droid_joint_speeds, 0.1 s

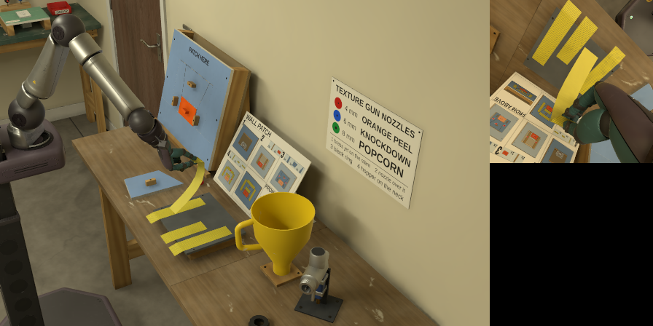R joints 39 33 -17 101 59 42 83, 487 -365 275, 94 1 -34, -34 0 -94, 0, tips 15 41 124, 23 50 126, 6 53 124, -10 43 56, -22 42 51. Torso joints 836. Base. Camera -215 -1934 1334, 42 74 -53, 87 -49 1

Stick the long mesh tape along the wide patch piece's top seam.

[-0.08, -0.06, -0.05, -0.10, -0.13, 0.08, 0.21, 1.00, 0.000, 0.000, 0.000, 0.000, 0.000, 0.000, 0.000, 0.000, 0.000, 0.000, 0.000, 0.000, 0.000, 0.000, 0.000, 0.000, 0.000, 0.000, 0.00]
